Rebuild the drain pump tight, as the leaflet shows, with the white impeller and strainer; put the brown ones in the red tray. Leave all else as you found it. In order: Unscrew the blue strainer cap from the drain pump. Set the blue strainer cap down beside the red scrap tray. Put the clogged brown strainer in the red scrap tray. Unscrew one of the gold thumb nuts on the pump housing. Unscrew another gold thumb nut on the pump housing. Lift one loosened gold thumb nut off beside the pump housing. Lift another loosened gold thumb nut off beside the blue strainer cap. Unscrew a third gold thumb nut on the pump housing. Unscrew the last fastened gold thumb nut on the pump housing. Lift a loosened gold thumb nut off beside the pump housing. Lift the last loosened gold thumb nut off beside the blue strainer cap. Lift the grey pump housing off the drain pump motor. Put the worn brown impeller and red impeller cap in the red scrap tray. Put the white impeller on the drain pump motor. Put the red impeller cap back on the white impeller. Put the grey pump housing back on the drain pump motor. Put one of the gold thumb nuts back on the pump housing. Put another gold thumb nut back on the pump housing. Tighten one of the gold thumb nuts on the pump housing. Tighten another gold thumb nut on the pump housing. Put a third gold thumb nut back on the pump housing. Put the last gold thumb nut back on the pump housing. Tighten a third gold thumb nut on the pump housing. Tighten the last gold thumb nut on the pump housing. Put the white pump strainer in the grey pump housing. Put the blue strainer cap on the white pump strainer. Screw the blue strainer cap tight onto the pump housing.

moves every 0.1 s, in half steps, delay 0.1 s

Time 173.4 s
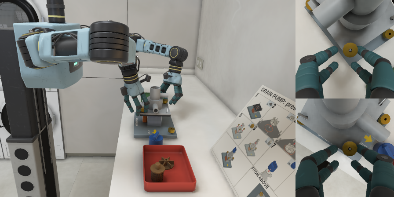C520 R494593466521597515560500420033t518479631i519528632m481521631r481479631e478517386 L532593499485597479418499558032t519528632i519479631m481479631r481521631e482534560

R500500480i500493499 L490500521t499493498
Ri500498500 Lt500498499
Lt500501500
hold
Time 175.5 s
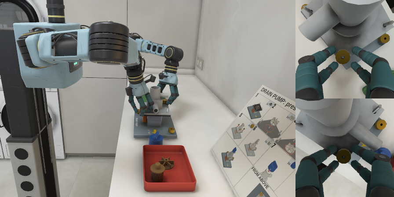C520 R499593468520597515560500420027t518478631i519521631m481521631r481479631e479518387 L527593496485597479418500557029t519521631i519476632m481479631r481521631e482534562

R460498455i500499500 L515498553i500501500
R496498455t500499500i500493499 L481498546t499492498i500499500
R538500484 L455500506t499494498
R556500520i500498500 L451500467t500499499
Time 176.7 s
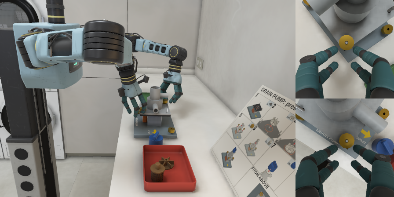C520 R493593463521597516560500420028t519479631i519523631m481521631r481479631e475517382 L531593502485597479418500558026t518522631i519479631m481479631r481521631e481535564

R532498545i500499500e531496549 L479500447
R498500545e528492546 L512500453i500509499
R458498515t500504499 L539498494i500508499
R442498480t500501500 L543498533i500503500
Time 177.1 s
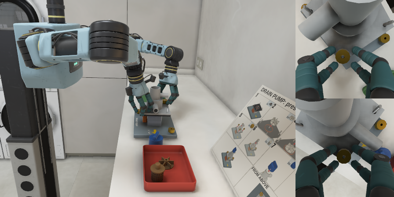C520 R499593468520597515560500420027t519478631i519521631m481521631r481479631e479517387 L527593496485597479418500557028t519521631i519476631m481478631r481521631e481535562

R461500454 L515498553
R498500453i500492498 L482500547t499492498i500499500
R538500484 L455500506e488494533
R556500520i500498499 L451500467t500499500
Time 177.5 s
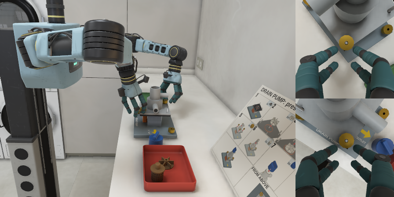C520 R493593463521597516560500420028t519479631i519523632m481521631r481479631e475517381 L530593502485597479418500558026t518522631i519479631m481479631r481521631e481535564

R533500546 L479500447
R499500547i500501500 L513500454i500509498
R456500516t500504499e507494513 L541498495i500508499
R439498483t500501499e487492479 L546498533i500503500
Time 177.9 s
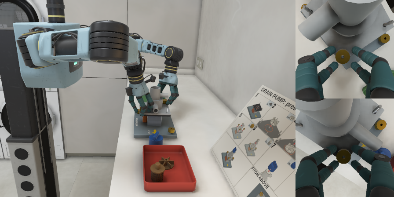C520 R500593468520597515560500420027t518478631i519521631m481521631r481479631e479518387 L527593496485597479418500557028t518521631i519476631m481478631r481521631e482534562

R454498464 L525498546
R482500466500492500500t500499500i500492499 L501498537t499492498i500499500
R514500469499450501500i500493499 L479500507500492500500t500493498
R529500470499404501500i500497500 L473500488500486500500t500499499
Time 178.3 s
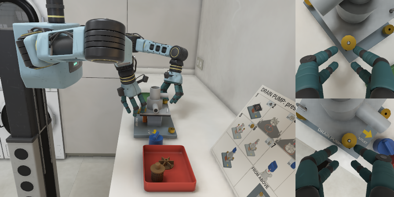C520 R492593464521597516561500420029t518479630i519524631m481521631r481479631e476517383 L532593501485597479418500558027t518522632i519479631m481479631r481521631e481535562

R536500480500372500500i500499500 L477498481500486500500t500501500
R539500494503366500500e499512496
R528498511503404500500
R515498522501450499500
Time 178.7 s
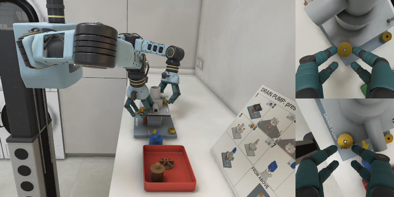C520 R498593460506597524597501474026t518478631i519521631m481521631r481479631e472519377 L528593499487597478414500552026t518521631i519478631m481478631r481521631e481535565

R503498520
hold
hold
hold
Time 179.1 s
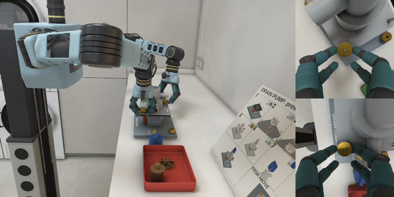C520 R500593463501597526600501496026t518478631i519521631m481521631r481479631e474519380 L529593500486597478414500552027t518521631i519478631m481478631r481521631e481535565

hold
Rt500504500i500495500m500496500r500504500 Lt500496500i500505500m500505500r500495500
L499500501
Rt500504500i500498500m500496500r500504500 L499500501500502500500t500496500i500505500m500505500r500495500
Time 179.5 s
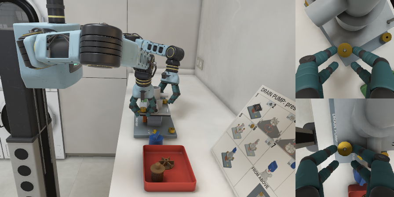C520 R500593463501597526600500496025t518479631i519521631m481520631r481480631e474519380 L528593499486597478414500552025t518521631i519479631m481479631r481520631e481535565

R497500500500502500500t500501500i500498499m500500501r500501500 Lt500492498i500512496m500511496r500489496
R497500500500504500500t500517493i500473487m500476489r500524489 L497500500500504500500t500476488i500537479m500534480r500466480
R496500501500512500500t500532482i500453466m500457469r500543469 L499500499500512500500t500464476i500551457m500546459r500454459
R490500502500544500500t500539472i500447449m500453452r500547453 L504500496501546499500t500464476i500550456m500537465r500463465
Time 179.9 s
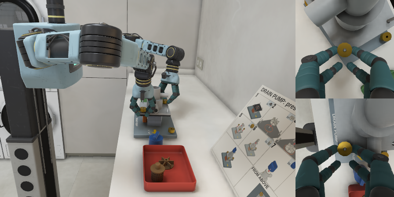C520 R500593463501597526600500495021t518482631i519519631m481514630r481487630e474519380 L528593499486597478415500553020t518518631i519481631m481493627r481506627e481535564

R483498503500582500500t500537475i500449453m500463464r500536464 L510498490501582499500t500466479i500550459m500535470r500466470e521494437
R479498507500610500500t501536476i500449455m500464466r500536466e507482513 L512500484500610500500t500467480i500549461m500534471r500466471e525492413
R480498509500614500500t501535478i500449456m500464467r500535468e515482525 L510500481500614500500r500467471
R486498506501582499500i500450457m500465468 L505500486500582500500i500548462m500533472r500467472
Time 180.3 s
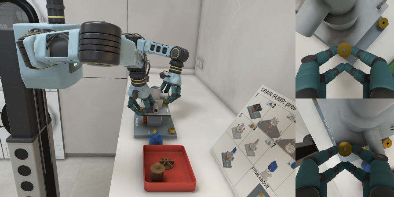C520 R498593464511597523590500456018t518484629i519518631m481505626r481496626e474518380 L530593498479597486443500582018t519516630i519482631m481495626r481504626e484534556

R492498503503544500500t501534478r500534469 Lt499468481i500548463m500532473r500468473
R496498501501516501500 Li500547464m500532474
Rt502534479i500450458m500466469r500534470 Lr500468474
L497500500500504500500t498469482
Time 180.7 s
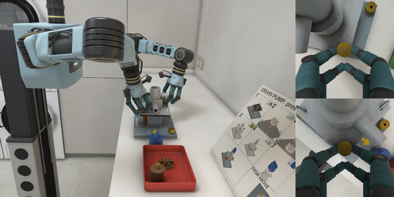C520 R497593465519597518569500428018t517483629i519518631m481505626r481496626e476516383 L531593497475597493474500597019t520517630i519482631m481495626r481504626e485534548

Li500547465m500531475r500469475
hold
Rt501526486i500458472m500472479r500527479 Lt499476488i501538477m500525483r500475483
Rt500509497i500483494m500489495r500510495 Lt499491497i500514495m500509495r500491495
Rt500499500i500501500m500501500r500499500 Lt500501500i500499500m500499500r500501500
R499500499t500497500i500503500m500503500r500497500 Lt500503500i500497500m500497500r500503500
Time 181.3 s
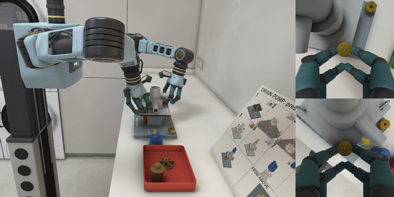C520 R497593465518597518569500428020t517483630i519519631m481506627r481495626e476516383 L531593496475597493475500597020t520518630i519481631m481494627r481505627e485534548

Rt501496500i500505500m500504500r500496500 Lt500504500i500495500m500496500r500504500
Rt501492500i500507499m500513502r500487502 Lt499508500i500492499m500487502r500513502
Rt501491501i500505500m500515504r500485504 L497498500t498508501i500494500m500485504r500515504
Rt501495501i500502500m500514503r500486504 Lt499503500i500497500m500486503r500514503
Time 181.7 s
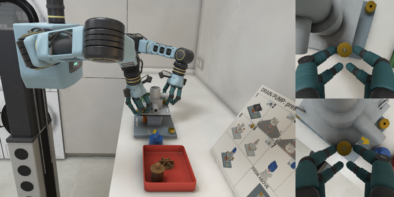C520 R497593464518597518568501427033t518476630i519525631m481513628r481487627e476516383 L531593496475597494476500597033t520525630i519475631m481487628r481513628e485534548

Rt501500501m500509502r500491503 Lt499500500m500491502r500509502
Rr500494501 Li500501500m500495501r500505501
R497496500m500503501 L497496500m500497501r500503501
R499486501 L499486501
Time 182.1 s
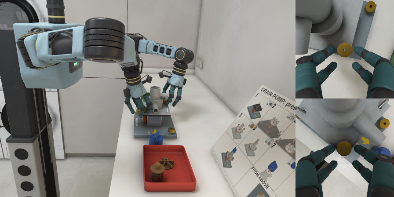C520 R497593465518597518568501427036t519474631i519526631m481524631r481476631e476516383 L531593496475597494476500597036t519526631i519474631m481475630r481524630e485534548

R501474499500496500500 L497470500
R511456494500482500500 L496446501500498500500r500501500
R525444488500464500500 L493430504500494500500
R548446479500438500500 L483432509500478500500
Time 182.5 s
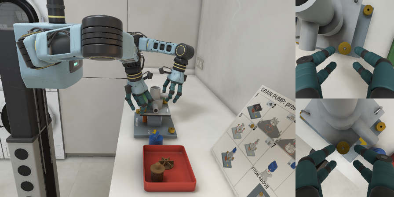C520 R498588464517597519573501431035t519474631i519526631m481526631r481474631e475515382 L531587496475597494475500597036t519526631i519474631m481474631r481525631e485532548

R569456472500416500500 L469450518500456500500e490480557
R586474469500396500500 L454482528500426500500e478494590
R597490469500386497500 L438510538500400500500e462506614
R597508474501382499500 L424532541499384501500e447514624
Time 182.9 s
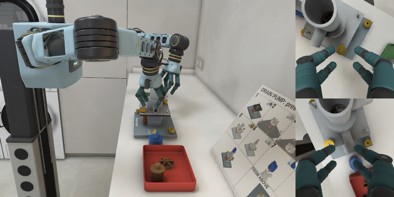C520 R511581459505597525597501477035t519474631i519526631m481526631r481474631e472515378 L526580499479597487447500585036t519526631i519474631m481474631r481526631e483528558

R594522477501384499500 L414540540499376501500
R585548481501394499500 L410542536499374501500
R573574485500406497500 L407542530499374501500
R555596489500428497500e538550573 L407546524497374503500
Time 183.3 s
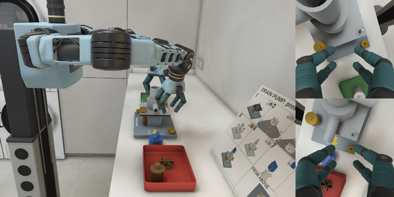C520 R527586455487596524590501543035t519474631i519526631m481526631r481474631e479522387 L512587506495597476403501526036t519526631i519474631m481474631r481526631e473531579

R538602492499446496500 L410552519496378501500
R523586497499466496500 L418562513497386500500
R510564498499482496500 L428570508499400501500e476526516
R504536499 L446566504499424501500e490524504
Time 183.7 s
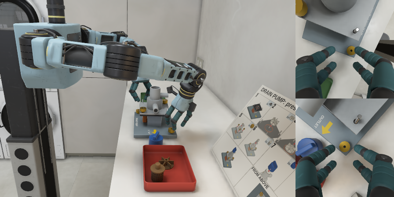C520 R534602454481596519573501569035t519474631i519526631m481526631r481474631e484531398 L498597509513597478411501455036t519526631i519474631m481474631r481526631e462534591

L465554502499448501500
L480532500
L490514499500488500500
hold
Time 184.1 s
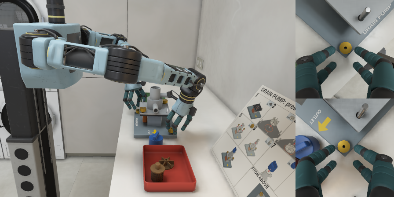C520 R535606454482597519572500570035t519474631i519526631m481526631r481474631e485533400 L492605510518597481428500430036t519526631i519474631m481474631r481526631e460538592

hold
hold
R497498500500498500500
hold
R496502499500500500500 L499502499
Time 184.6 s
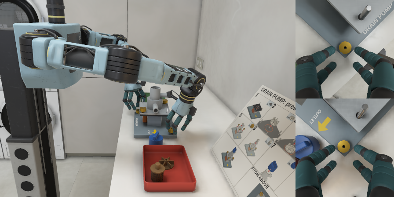C520 R535606454482597518571500570035t519474631i519526631m481526631r481474631e485533400 L492606509518597482429500430036t519526631i519474631m481474631r481526631e460538591

R494506497500504500500 L499506499
R493510496 L499510499
R494512497500504500500 L499512499
R494512497 L499512499
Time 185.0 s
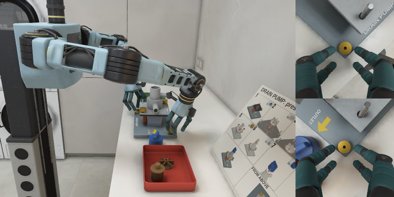C520 R534607454482597519573500569035t519474631i519526631m481526631r481474631e485533399 L492607509518597482429500430036t519526631i519474631m481474631r481526631e460538591

R496512499 L499514499
R496512499 L497514500
R497512500 L497514500
R497512500 L497512500
